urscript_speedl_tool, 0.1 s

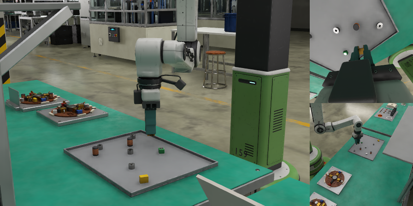R -17 358 1088, 0 100 -1, -8 1 100, 16. Base. Camera 411, 0 25 97, 100 1 0

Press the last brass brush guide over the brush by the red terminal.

speedl(in_tool([0.126, 0.168, -0.094, 0.01, 0.01, 0.44]), a=5)
rq_move(255)
set_base([0.000, 0.000, 0.00])
